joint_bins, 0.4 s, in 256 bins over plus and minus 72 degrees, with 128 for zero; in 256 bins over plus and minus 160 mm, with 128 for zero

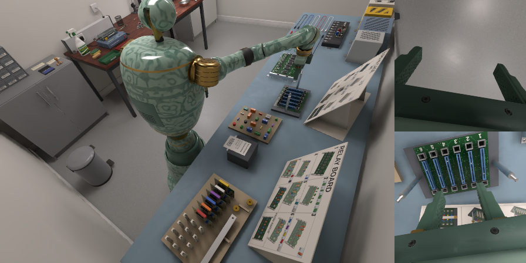R joints 78 1 62 79 58 145 138, 484 -521 1002, 1 -1 -100, 100 7 1, 49. L joints 14 -3 -22 91 42 -123 65, 398 105 706, 0 0 -100, 0 100 0, 110. Torso joints 326. Base. Camera -505 -683 1697, 45 46 -77, 57 -81 -15

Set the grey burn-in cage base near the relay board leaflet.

117 128 131 130 145 118 138 113 128 128 128 128 128 128 128 255 128 128 128 128
